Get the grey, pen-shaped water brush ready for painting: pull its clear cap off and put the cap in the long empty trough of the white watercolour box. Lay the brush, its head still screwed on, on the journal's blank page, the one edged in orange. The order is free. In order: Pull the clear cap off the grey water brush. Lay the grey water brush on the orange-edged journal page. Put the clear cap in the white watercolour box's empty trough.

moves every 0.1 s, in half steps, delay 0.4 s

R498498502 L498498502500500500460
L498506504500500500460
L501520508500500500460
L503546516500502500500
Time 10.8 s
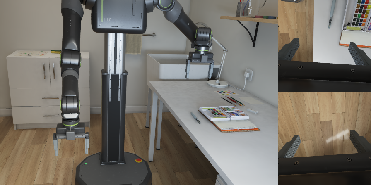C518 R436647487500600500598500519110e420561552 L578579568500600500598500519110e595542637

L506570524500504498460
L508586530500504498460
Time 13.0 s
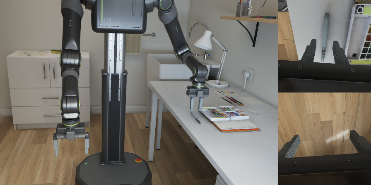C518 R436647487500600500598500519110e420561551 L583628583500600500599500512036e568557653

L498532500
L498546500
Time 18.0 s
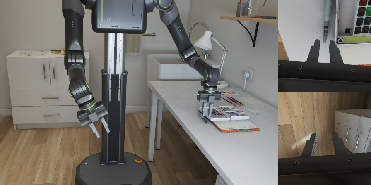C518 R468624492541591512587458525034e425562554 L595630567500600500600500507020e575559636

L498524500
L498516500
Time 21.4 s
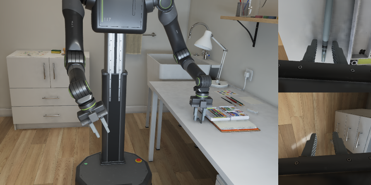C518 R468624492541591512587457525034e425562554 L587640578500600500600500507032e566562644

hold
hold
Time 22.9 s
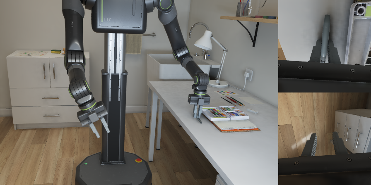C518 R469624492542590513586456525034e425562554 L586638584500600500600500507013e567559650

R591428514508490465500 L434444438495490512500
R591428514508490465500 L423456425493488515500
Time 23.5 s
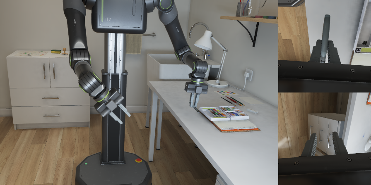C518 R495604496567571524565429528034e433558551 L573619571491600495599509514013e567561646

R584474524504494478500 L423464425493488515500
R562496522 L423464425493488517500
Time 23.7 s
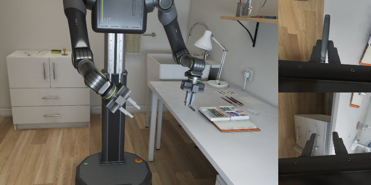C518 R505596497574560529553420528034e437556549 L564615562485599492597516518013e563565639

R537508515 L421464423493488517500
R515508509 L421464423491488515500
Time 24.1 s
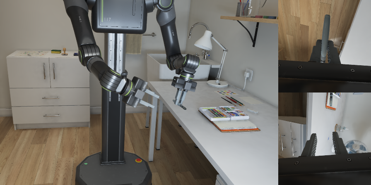C518 R523590502581546535538412527034e445552547 L548608545475596485592528526013e552571624

L431466435495488514500
R498496502500500500500 L449476451495492510500
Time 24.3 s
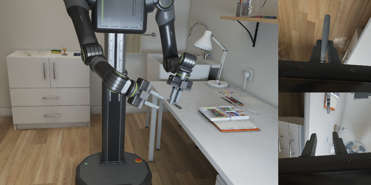C518 R526591503581546535538412527034e447551547 L539604536470594481589534529013e545572616

L468484470496496506500
R498498504 L483490487
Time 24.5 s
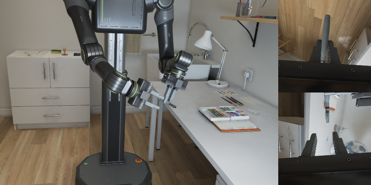C518 R526591503582546535538411527034e447551547 L531600527466591477586540533013e539572609

hold
L498498502498498500500
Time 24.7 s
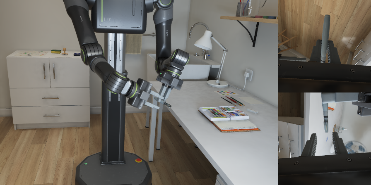C518 R525591503582546535538411527034e447551547 L525597521463589475583544535013e535572604

hold
L498500502500500500500
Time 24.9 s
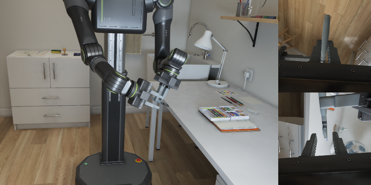C518 R526591503582546535538411527034e447551547 L523596519462589474582545535013e534572602

hold
hold
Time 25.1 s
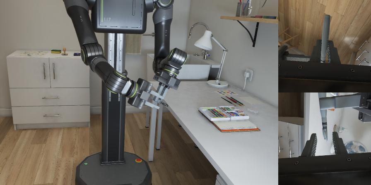C518 R526591503582546535538411527034e447551547 L523596519462589473582546535013e533572603

R496496504
R494494504
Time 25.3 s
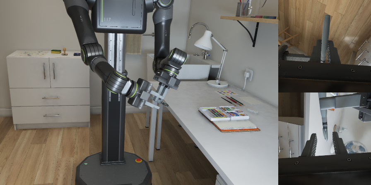C518 R526591503582546535538411527034e447551547 L523596519462589473582546535013e533572603

R496496504
hold
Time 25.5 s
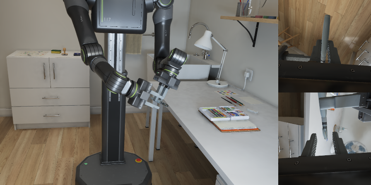C518 R526591503582546535538411527034e447551547 L523596519462589473582546535013e533572603

L500500502
hold
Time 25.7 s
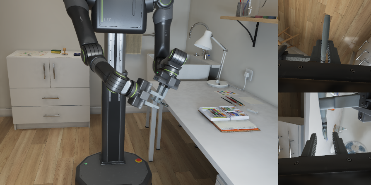C518 R525591503582546535538411527034e447551548 L523596519462589473582546535013e533572603

R502500504
R508502505
R517506509
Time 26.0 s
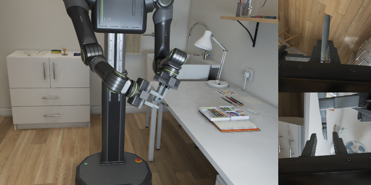C518 R525591503582546535538411527034e447551548 L523596519462589473582546535013e533572603

R525512512 L498498502
R527514514
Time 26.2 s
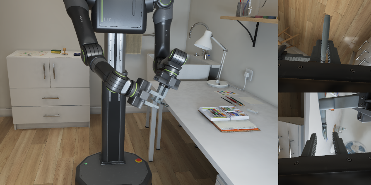C518 R525591503582546535538411527034e447551548 L523597519462589473582546535013e534572603

R521508511
R511504507
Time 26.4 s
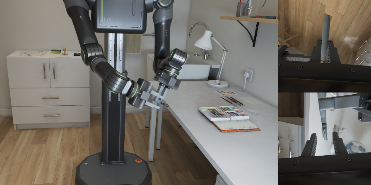C518 R527591503582546535538411527034e448551548 L523597519462589473582546535013e534572603

R502500504
hold
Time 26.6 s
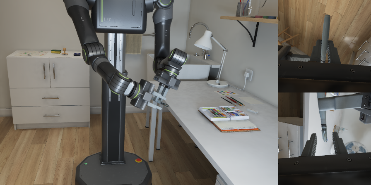C518 R530593505582546535538411527034e450549547 L523597519462589473582546535013e534572603

hold
R496498502500500500466
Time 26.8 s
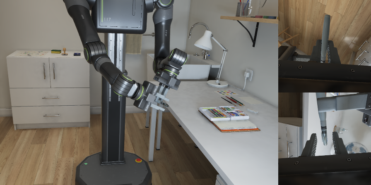C518 R532594505582546535538411527034e451548547 L523597520462589473582546535013e534572603

hold
hold
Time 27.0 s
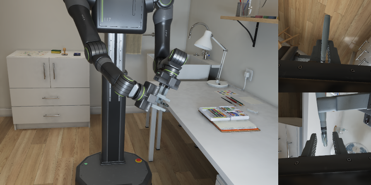C518 R533594505582546535538411527034e451548547 L523597520462589473582546535013e534572603

hold
hold
hold
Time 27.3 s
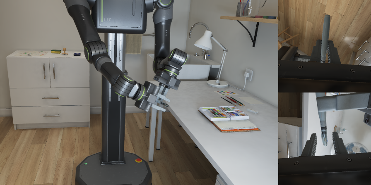C518 R533594505582546535538411527034e451548547 L523597520462589473582546535013e534572603

hold
hold
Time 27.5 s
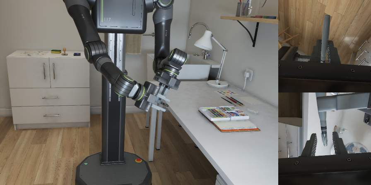C518 R533594505582546535538411527023e451548547 L523597519462589473582546535013e534572603

L496498504
L494498506
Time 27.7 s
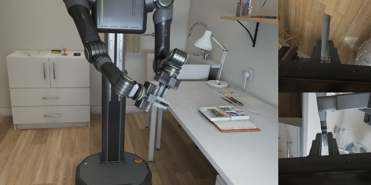C518 R533594505582546535538411527011e451548547 L523597519462589473582546535013e533572603

L493498513
L489500521
L486500527
L484500531
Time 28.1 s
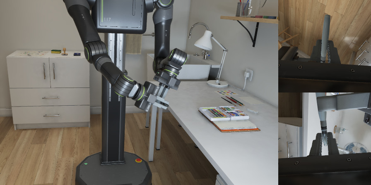C518 R533595506582546536538411527011e451548547 L523597520462589473582546535013e533572603

L484500531
R498498504 L482502535
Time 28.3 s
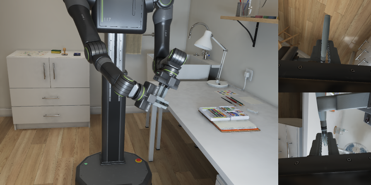C518 R532595506581545537538411526011e451548547 L523597520463589472582545536013e532572604

L482502535
L486500527
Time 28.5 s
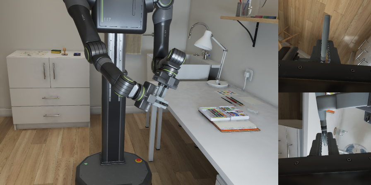C518 R532594505581546536538411527011e451548546 L521597523462589473582546536013e530573607

L491500515
hold
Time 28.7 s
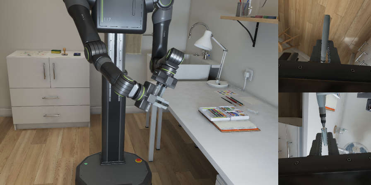C518 R533594505582546535538411527011e451548547 L520597527462588473582546535013e527573610

hold
hold
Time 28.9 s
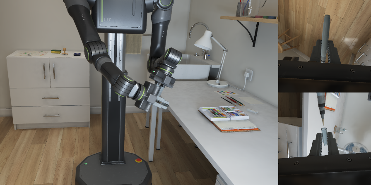C518 R533594506582546535538411527011e451548547 L518597530462588473582546535013e524573613

L498498502
L506500504500498500500
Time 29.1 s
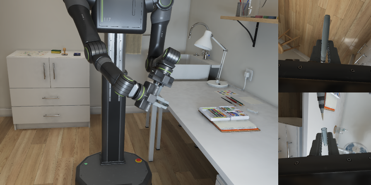C518 R533594506582546535538411527011e451548547 L518598531462589473582546535013e523573614

L521502507502492500500
L545508513506484498500
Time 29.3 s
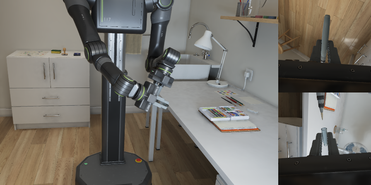C518 R533595505582546535538411527011e451548547 L518598531462589473582546535013e523573613

L571514519510476497500
L590518524512470495500
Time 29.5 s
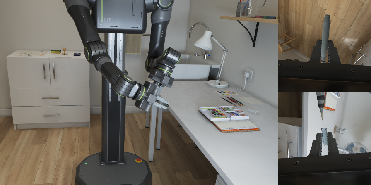C518 R533594505582546535538411527011e451548547 L518598531462589473582546536013e524573614

L600518525512468495500
L602518527512466495500
